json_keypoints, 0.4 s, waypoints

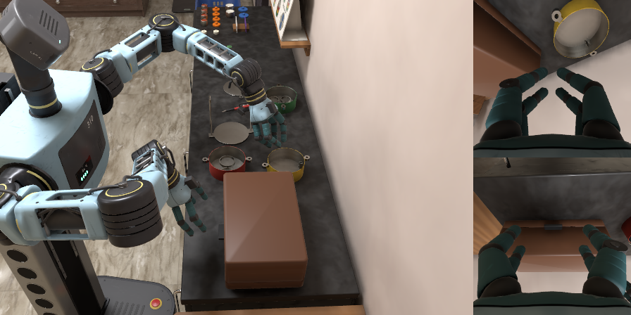R 366 23 125, 43 7 -90, -17 99 0, 91, tips 19 -54 131, 19 54 131, -19 53 131, -19 -54 131. L 549 294 171, 46 -24 -86, 47 88 0, 12, tips 18 14 131, 19 -14 131, -19 -14 131, -19 14 131. Base. Camera 577 -706 1013, -11 73 -68, 99 15 0
{"right": {"points": [314.8, 14.6, 233.0, 375.6, -31.8, 125.2, 357.2, 77.9, 124.9], "thumb": [18.6, -54.0, 131.2], "index": [18.6, 53.5, 131.3], "middle": [-18.6, 53.4, 131.2], "ring": [-18.6, -53.9, 131.2]}, "left": {"points": [494.1, 322.9, 274.0, 556.6, 308.1, 171.3, 541.4, 279.6, 171.3], "thumb": [18.3, 14.3, 131.1], "index": [18.6, -14.1, 131.1], "middle": [-18.6, -14.1, 130.9], "ring": [-18.6, 13.6, 131.2]}, "base": [0.0, 0.0, 0.000]}

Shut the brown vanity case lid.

{"done": true}
